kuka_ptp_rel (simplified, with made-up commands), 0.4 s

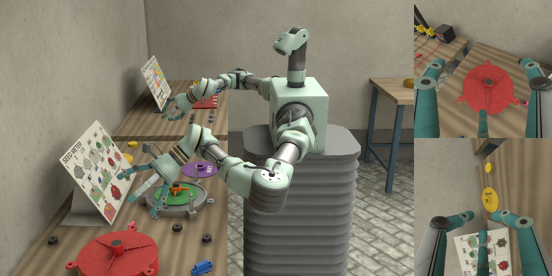R joints 81 66 -79 130 65 -100 -39, 557 -353 235, 79 -21 -58, -35 61 -71, 38, tips 0 -27 147, 23 14 146, -23 13 146. L joints 65 74 -56 128 71 -106 -133, 529 445 259, 74 35 -58, 63 -65 41, 142, tips 0 81 147, 71 -41 147, -71 -41 147. Torso joints 372. Base. Camera 255 1487 844, 6 -93 -37, -100 -5 -3

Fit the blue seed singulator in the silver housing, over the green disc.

R: GRIP(37.5)
L: PTP_REL {A1 1.52, A2 1.33, A3 -0.73, A4 -2.88, A5 18.14, A6 -5.08, A7 18.74}
L: GRIP(113.9)
L: SET_thumb({thumb_x 0.0, thumb_y -13.9, thumb_z 0.3})
L: SET_index({index_x -14.9, index_y 8.5, index_z 0.5})
L: SET_middle({middle_x 14.9, middle_y 8.6, middle_z 0.5})
